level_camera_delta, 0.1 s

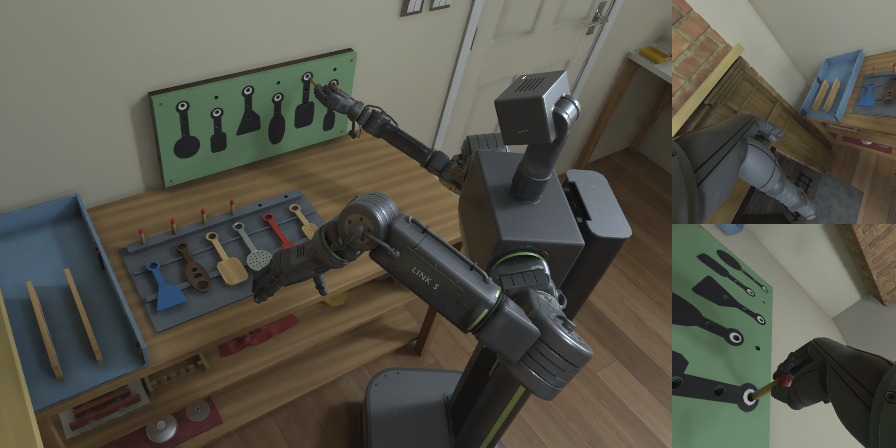R 50 973 1515, -57 -11 81, -72 -42 -56, 3, tips 13 31 104, 20 49 106, 5 46 105, -9 36 47, -18 35 43. L 4 730 564, 0 100 0, 100 0 1, 81, tips 13 10 103, 18 -89 104, 3 -90 105, -11 -90 102, -24 -88 86. Base. Camera 1276, 7 71 70, 99 -10 0

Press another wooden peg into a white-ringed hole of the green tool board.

R500501501500499500497t501510496i498491497m500498499r500500500l500500500 L500500500 B500500500
